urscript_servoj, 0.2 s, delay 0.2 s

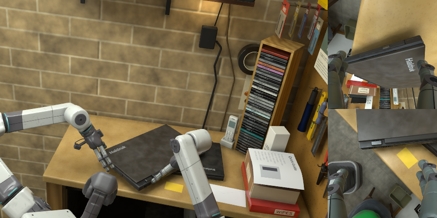R joints 122 8 -54 83 100 -102 82, 631 102 154, -2 44 -90, 100 0 -2, 126, tips 0 -75 145, 12 74 147, -12 74 147. L joints 58 134 -21 119 -38 58 69, 526 371 107, 47 -23 -85, 43 90 0, 126, tips 0 75 145, 12 -74 147, -12 -74 147. Torso joints 57. Camera -223 -662 1073, 62 61 -49, 74 -66 12
servoj([2.1271, 0.1319, -0.9386, 1.4503, 1.7405, -1.7789, 1.4275]) # right
rq_move(0) # right
set_thumb([0.000, -0.075, 0.145]) # right
set_index([0.012, 0.074, 0.147]) # right
set_middle([-0.012, 0.074, 0.147]) # right
servoj([1.0050, 2.3367, -0.3712, 2.0795, -0.6714, 1.0192, 1.1978]) # left
rq_move(0) # left
set_thumb([0.000, 0.075, 0.145]) # left
set_index([0.012, -0.074, 0.147]) # left
set_middle([-0.012, -0.074, 0.147]) # left
set_torso([0.057])

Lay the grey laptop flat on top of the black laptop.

servoj([2.1295, 0.1311, -0.9380, 1.4485, 1.7403, -1.7799, 1.4269]) # right
set_thumb([0.000, -0.075, 0.146]) # right
servoj([1.0240, 2.3646, -0.2898, 2.2116, -0.8781, 0.9960, 1.7042]) # left
set_middle([-0.012, -0.073, 0.146]) # left
